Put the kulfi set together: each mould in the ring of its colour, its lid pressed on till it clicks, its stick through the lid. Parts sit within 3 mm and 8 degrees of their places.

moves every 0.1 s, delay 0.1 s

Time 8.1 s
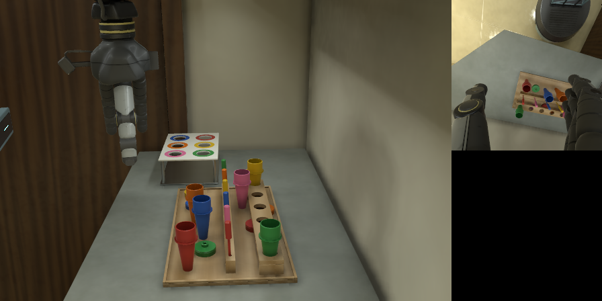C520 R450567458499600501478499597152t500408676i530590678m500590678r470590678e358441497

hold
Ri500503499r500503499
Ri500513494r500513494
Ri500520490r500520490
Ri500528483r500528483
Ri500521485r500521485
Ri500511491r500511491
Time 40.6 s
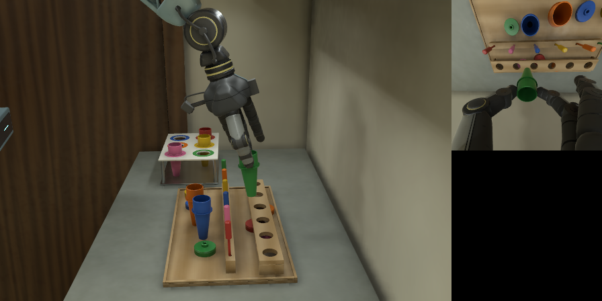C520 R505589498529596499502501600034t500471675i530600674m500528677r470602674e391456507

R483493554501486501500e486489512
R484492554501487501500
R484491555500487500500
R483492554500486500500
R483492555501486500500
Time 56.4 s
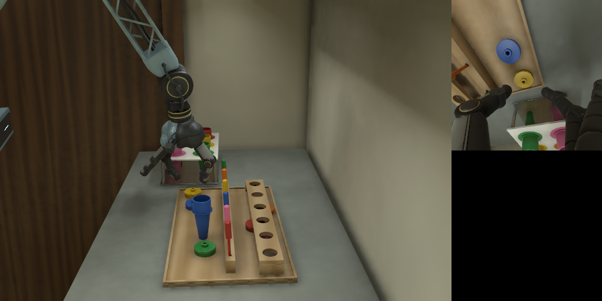C520 R468626557506598518406500534059t500458676i530624657m500540678r470624657e403464514

R506516498
R506519499t500502500m500498500
R505518499t500501500
R505514498t500504499i500497502m500494499r500498502
R505509497t500501500i500500499m500499500r500501499
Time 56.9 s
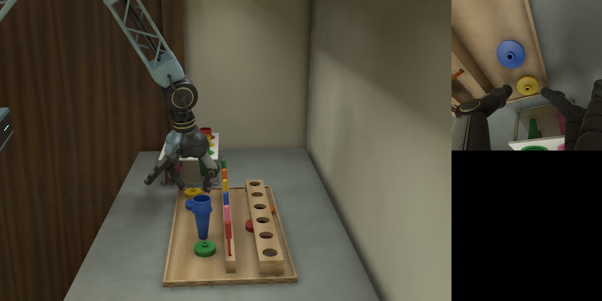C520 R470634556506598518406500534056t500459676i530624657m500539678r470624657e409470513

R506506497t500502500i500501499m500498500r500501500
Rt500504499i500499501m500494499r500497502
Rt500501500i500501499m500499500r500500499
R500502500t500503499i500498502m500494499r500499501
Rt500505500i500494505m500492499r500499501
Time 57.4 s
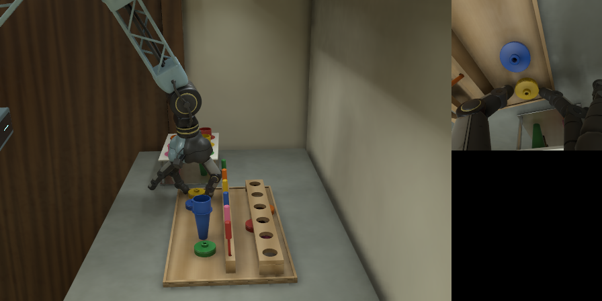C520 R473636555506598518406500534049t500462675i530623658m500534677r470620661e411472513

Ri500492506r500495504
Rt500505499i500492506m500493499r500491507
Rt500506499i500492506r500491506
Ri500492505m500493499r500493505
Ri500492505r500494504
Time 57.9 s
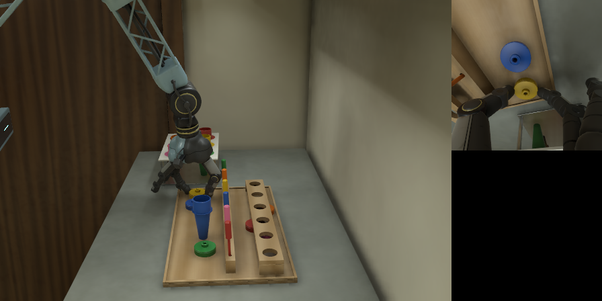C520 R473636555507598518406500534043t500464675i530614665m500531677r470612667e411472513

Ri500492505r500492505
R499498500t500506499i500492505r500495503
R499492500i500492504r500496502
R500481501i500491504r500497501
R500468502
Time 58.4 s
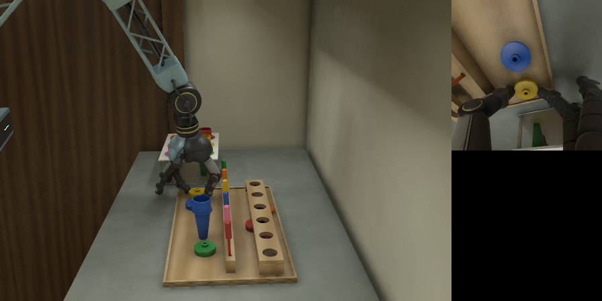C520 R473635555507598518406500534043t500465675i530601673m500531677r470604673e410471513

R500457505500501500500i500496502m500492498r500496502e475475503
R500451509500502500500r500495502e471473508
R501452518500504500500e472475513
R502457528500506500500r500496502e477480519
R503467538500509501500e484485527
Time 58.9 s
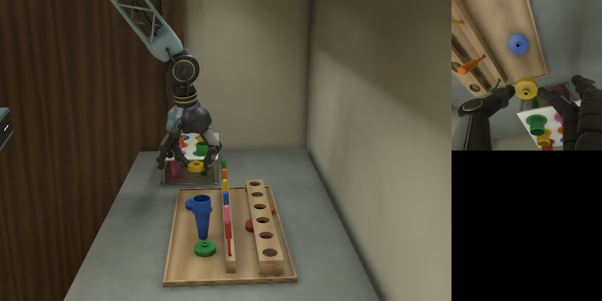C520 R473614559508598518407501537043t500465675i530595676m500531677r470597675e398460515

R503480547500511501500e493492533
R503491553500512500500e499498537
R503496554500512500500e501501539
R503497554501513500500e501503540
R504498554501513500500
